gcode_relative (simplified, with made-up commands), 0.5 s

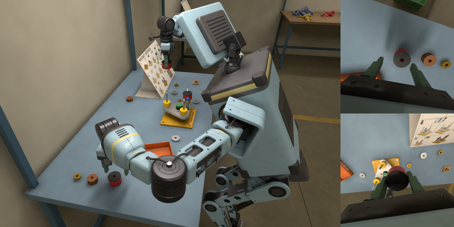R 502 -164 293, 0 -1 -100, 29 -96 1, 53. L 466 443 70, 0 0 -100, 98 22 0, 74. Base. Camera 13 951 774, 32 -76 -56, -92 -38 -1

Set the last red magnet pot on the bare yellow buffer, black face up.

T1 G91 G1 X0.0 Y0.0 Z0.0 A0.0 B0.0 C0.0 S42.3
M100 (base) 9.3 16.4 -1.2
